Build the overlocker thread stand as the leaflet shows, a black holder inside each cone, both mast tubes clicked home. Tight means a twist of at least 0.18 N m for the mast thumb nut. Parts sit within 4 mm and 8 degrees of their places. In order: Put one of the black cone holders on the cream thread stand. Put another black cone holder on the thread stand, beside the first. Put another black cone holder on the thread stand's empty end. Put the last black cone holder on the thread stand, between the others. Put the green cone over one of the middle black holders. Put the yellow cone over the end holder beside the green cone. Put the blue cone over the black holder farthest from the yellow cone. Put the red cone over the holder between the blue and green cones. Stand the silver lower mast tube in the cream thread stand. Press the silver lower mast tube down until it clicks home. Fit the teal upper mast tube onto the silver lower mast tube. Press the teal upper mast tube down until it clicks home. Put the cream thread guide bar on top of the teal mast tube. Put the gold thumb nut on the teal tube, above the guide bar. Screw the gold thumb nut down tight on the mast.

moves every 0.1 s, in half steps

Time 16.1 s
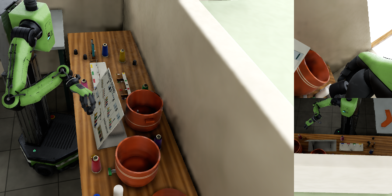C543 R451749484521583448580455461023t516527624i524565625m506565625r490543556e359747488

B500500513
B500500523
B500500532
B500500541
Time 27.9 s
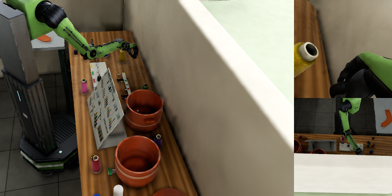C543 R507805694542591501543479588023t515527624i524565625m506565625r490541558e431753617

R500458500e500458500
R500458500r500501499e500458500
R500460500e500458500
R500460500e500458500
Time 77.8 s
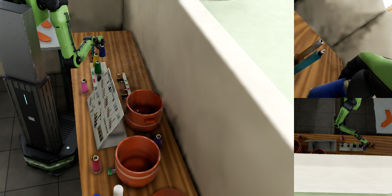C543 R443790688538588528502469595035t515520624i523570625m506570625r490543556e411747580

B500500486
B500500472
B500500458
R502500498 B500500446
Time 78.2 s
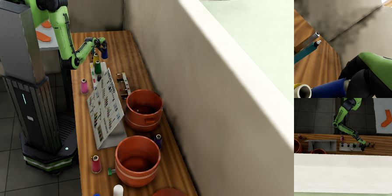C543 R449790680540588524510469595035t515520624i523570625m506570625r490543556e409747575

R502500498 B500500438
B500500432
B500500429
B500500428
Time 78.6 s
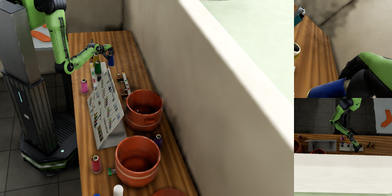C543 R463790658544588516529469591035t515520624i523570625m506570625r490543556e403747563

B500500431
B500500437
B500500446
B500500458
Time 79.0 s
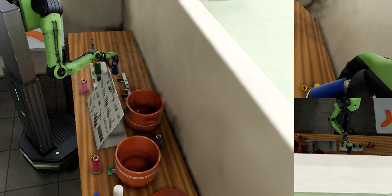C543 R472790634546588507546469583035t515520624i523570625m506570625r490543556e394747553

B500500471
B500500485
R501498504t499517496
hold
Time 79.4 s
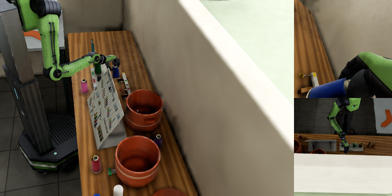C543 R473790627546588505551469581035t515520624i523570625m506570625r490543556e391747550

hold
R500500500
hold
hold
R495498495
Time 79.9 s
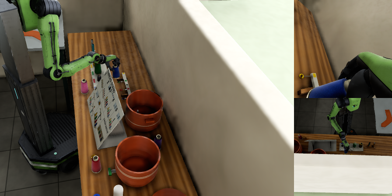C543 R473790628546588505550469581035t514520624i523570625m506571625r490543556e392747551

R471486474498496498500
R445472449496490499500
R429470438494488501500t502517497
R425476441493486504500
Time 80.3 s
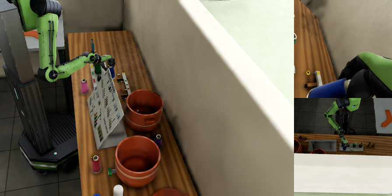C543 R465786620546588505546471584035t514520624i523570625m506571625r490543556e388740537

R425492447491488506500
R430506454489490507500
R457506473493494504500
hold
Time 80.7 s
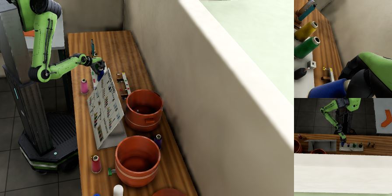C543 R449785609542591503539479589036t514520624i523570625m506570625r490543556e382731525

R500500498500500500500
hold
R500502500
R500512502498504502500
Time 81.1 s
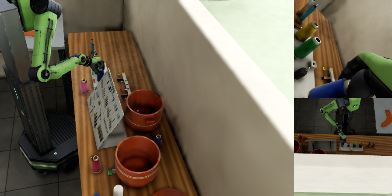C543 R449785609542591503539479590035t514520624i523570625m506570625r490543556e382731525

R503522505497508505500
R501532506497506503500
R501542504498504500500
R500546500
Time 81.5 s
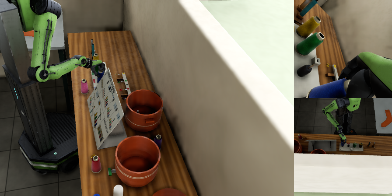C543 R450792610540592499544482588035t514520624i523570625m506570625r490543556e379735531

R500548498500502500500
R500544500
R500536502
R498528500
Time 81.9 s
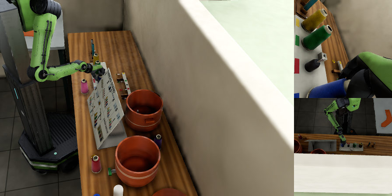C543 R450802610540591499545482588035t514520624i523570625m506570625r490543556e376738536

R498520500
R500510500
hold
hold
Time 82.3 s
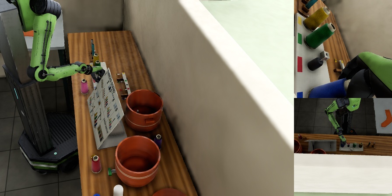C543 R450804610541591499545481588035t514520624i523570625m506570625r490543556e376739537

R500504498t501509499i500496500m500496499
Rt500501500i500500501m500500501
Rt500499500i500501500m500501500
R500498498
R500474498t500499500i500501499m500501499
R502446502500502502500t500498500i500502500m500502500
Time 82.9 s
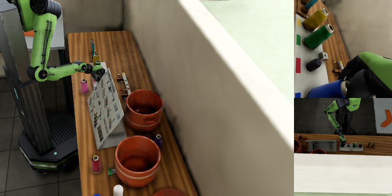C543 R450800610540592499545482588040t514518624i523572625m506572625r490543556e376738536

R512430518502508508500t501491500i500511500m500511500r500498504
R524428534501518512500t501492500r500499505
R541436528497522513500t501495500r500499505
R554448510491526512500i500503500r500499506
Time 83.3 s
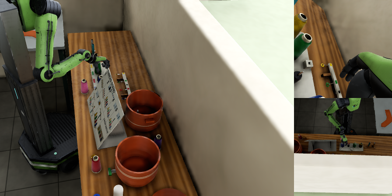C543 R456786615532595493557487581058t515510625i524582625m506583625r490541561e383740538

R566456491486528511500
R572462475485530507500r500499504
R576464462482530504500
R576466454480532502500
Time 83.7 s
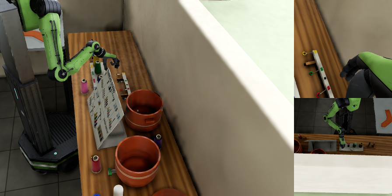C543 R471778608523594475575499566058t515510625i524583625m506583625r490540566e401741542

R579466449482532500500m501500500
R579466443483530496500
R580464437482530494500
R578464435484530491500
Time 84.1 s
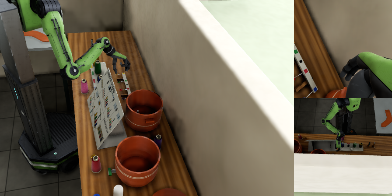C543 R488770595517589459588505547058t515510625i524583625m507583625r490540566e418736541

R575462434486528491500
R573460432487528489500
R571460433487526489500
R568460431489524488500
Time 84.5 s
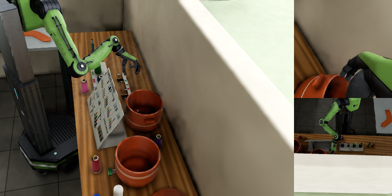C543 R504762580514583447596501527058t515510625i524583625m507583625r490540566e430728538

R568460429491522486500
R568460427491520486500
R568462427491518486500
R562466431493516485500
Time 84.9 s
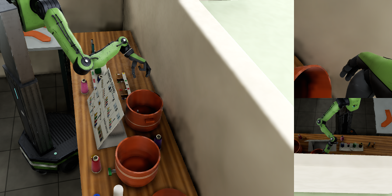C543 R517754566514579440599493513058t515510625i524583625m507583625r490540566e438718535

R537480457496508491500
R511492485499502496500
hold
hold
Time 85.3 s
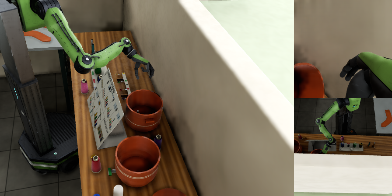C543 R522752560515577438599489510058t515510625i524583625m507583625r490540566e440715533

hold
hold
B500500497
B500500487
B500500472
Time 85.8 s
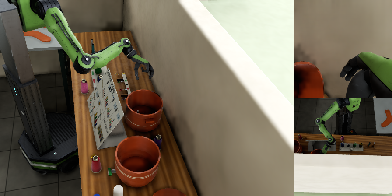C543 R521752559515577438599489509058t515510625i524583625m507583625r490540566e439715531

R499500496 B500500457
R499500494500500500500 B500500446
B500500437
B500500431
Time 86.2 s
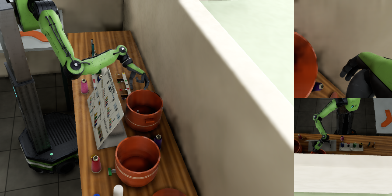C543 R512752531504577436599489493058t515510625i524583625m507583625r490540566e427714518

R498500500 B500500428
B500500429
B500500433
B500500440
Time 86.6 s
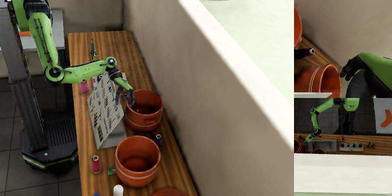C543 R493752497490577437595489472058t515510625i524583625m507583625r490540566e407714503

B500500448
R500498502 B500500460
B500500473
R502498502 B500500488
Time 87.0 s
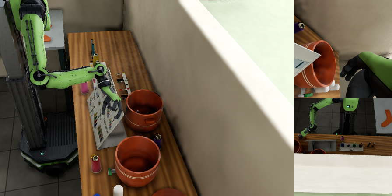C543 R478752479482577438591488460058t515510625i524583625m507583625r490540566e394714496

R503498503
hold
hold
hold
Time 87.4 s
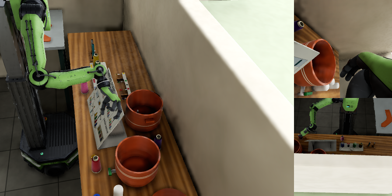C543 R478752479482577439591489459058t515510625i524583625m507583625r490540566e394715496

hold
R508490461495504495500
R517482422490506492500
R520488407490504490500
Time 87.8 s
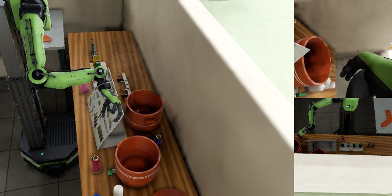C543 R480749471483575436589484458058t515510625i524583625m507583625r490540566e394711494

R518500408493500489500
R514516415495492489500
R510532426500486490500
R503548440503482493500
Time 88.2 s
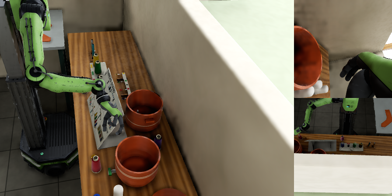C543 R483753452491574434590477462058t515510625i524583625m507583625r490540566e393705490

R494558454507478496500
R485568469509476496500
R479574480514476497500
R469578491516476498500
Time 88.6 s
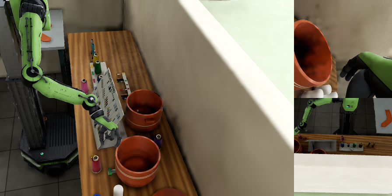C543 R482766445503578438594476474058t515510625i524583625m507583625r490540566e388706489

R461580499518476500500
R454582506520476499500
R448580514520478499500
R443574519520480499500
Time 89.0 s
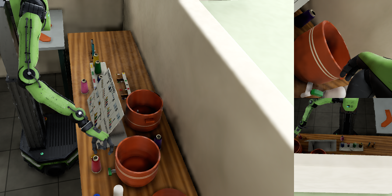C543 R472786446514587452597479490058t515510625i524583625m507583625r490540566e383709490

R441564522518482500500
R462538515512488499500
R487512505
hold
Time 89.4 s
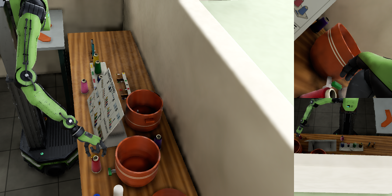C543 R464795449518591462598479497058t515510625i524583625m507583625r490540566e379712491

hold
hold
R498498500
hold
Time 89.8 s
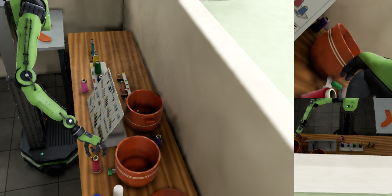C543 R464795449518591462598479497058t515510625i524583625m507583625r490540566e379711491

hold
hold
R497514497500506500500
R495530495500510500500
